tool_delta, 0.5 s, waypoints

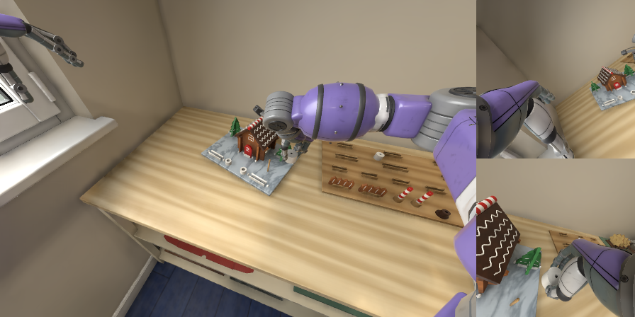R 176 401 416, 0 100 0, 86 0 50, 32, tips 15 23 124, 24 70 126, 6 70 125, -10 43 56. L -375 135 364, 11 97 24, -40 26 -88, 96, tips 15 12 123, 21 -106 124, 4 -106 125, -13 -107 122. Base. Camera 510, 0 71 70, 100 0 0

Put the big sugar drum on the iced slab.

R539447503501500486485t501511497i499493498m500494498r500500500 L501500500500500500500 B500500500
